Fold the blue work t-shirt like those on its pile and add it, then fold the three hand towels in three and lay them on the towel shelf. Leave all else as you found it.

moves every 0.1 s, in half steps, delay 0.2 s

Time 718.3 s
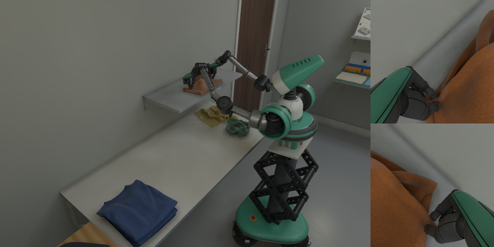C533 R547699735497600502417496555000t515537625i516552626m507544573r490540565l479539559e636697697 L505698687495600505569507428000t515464625i517447626m506456571r490460563l479461557e556691600

Rm500500497 Lm500500497r500500497l500500498
Rm500500497r500500497 Lm500500497l500500498
Rm500500497r500500497l500500498 Lm500500497r500499498l500499498
R500504500m500500497l500500498 Lm500500497r500499498
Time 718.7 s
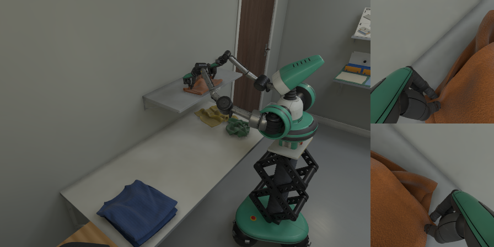C533 R547699735497600502417496555000t515537625i517551626m507544568r490540561l479539555e636697697 L505698687495600505569507428000t515464625i517447626m506456567r490460559l479461553e556691600

R502500500m500500497r500501498l500501498 L502496500m500499498l500499499
R506494497502502502500m500500497 L506490495502500502500m500499498r499499499l500499499
R509484493503502506500m500501498r499501499l500501499 L509482493504500504500e488500481
R511476491505500508500r499501499l500501499 L511478491505500506500r499499499l500499499
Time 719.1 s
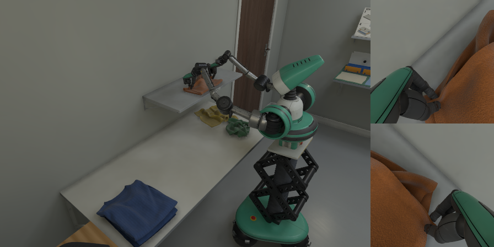C533 R547699734497600502417496555000t515538625i517551626m507544565r490540558l479539553e636697697 L505698687495600505569507428000t515464625i517447626m506456564r490459557l479460552e556691600

R513472489505498508500m500501499 L513470491505500506500r500498499
R515472489505500508500r500501499l500501499 L513472489504500504500
R513472489505500508500r500501499 L513472489506500503500
R511476491505500508500 L511476489504500504500
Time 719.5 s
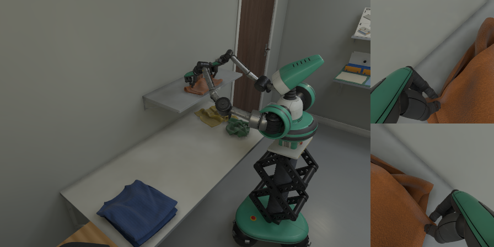C533 R550694733491599506417490555000t515538625i517551626m507545563r490541557l479541552e639700699 L507692685491599508569512429000t515464625i517447626m506455562r490458556l478458551e554691595

R509480493505500506500r500501499 L509480491504500504500
R507484493503500506500 L510482495
R506490495 L506490495502500502500
R504496498500500500500
